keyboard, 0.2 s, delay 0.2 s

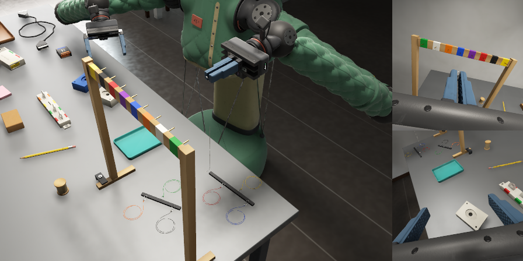R -325 703 1211, 23 58 -78, -95 -4 -30, 110. L 32 467 708, -78 8 -62, -62 -1 79, 5. Camera 1658, 0 66 75, 100 1 0

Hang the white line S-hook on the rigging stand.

L> a11 f2 s42
